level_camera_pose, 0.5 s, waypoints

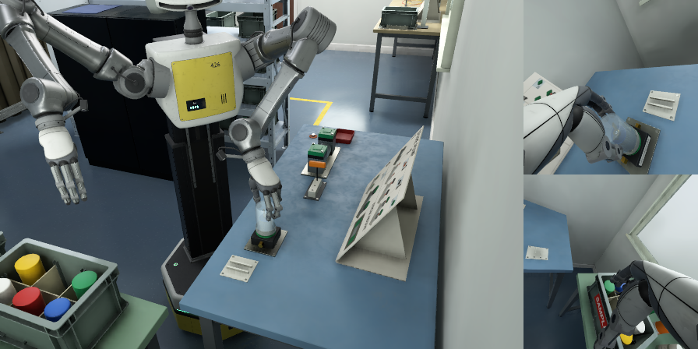R -484 553 867, 0 100 0, 44 0 -90, 104, tips 9 -10 133, 25 112 135, 7 113 135, -11 113 131. L -19 722 965, 1 100 0, -56 1 83, 52, tips 13 -16 134, 25 -83 135, 7 -85 135, -11 -43 68. Base. Camera 841, -2 53 85, 100 4 0
R379638467500600500544500410104t500500500i500500500m500500500r500500500 L495681491501600500444501583052t500500500i500500500m500500500r500500500 B500500500

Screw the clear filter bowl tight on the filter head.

L496681491501600500555500584037t502476496i499511499m500510498r500499494
